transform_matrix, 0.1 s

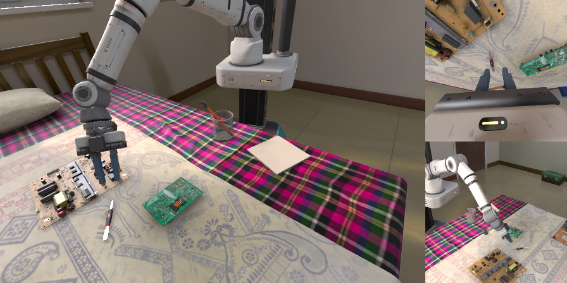R 769 -199 87, 46 30 -84, -60 80 -4, 28. Camera 994 228 455, -73 -35 -59, -37 92 -8
matrix: -0.661 -0.595 0.456 0.769 -0.519 0.802 0.295 -0.199 -0.542 -0.042 -0.839 0.087; gripper: 0.028

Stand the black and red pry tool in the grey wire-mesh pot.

matrix: -0.664 -0.595 0.453 0.787 -0.498 0.804 0.326 -0.208 -0.558 -0.009 -0.830 0.072
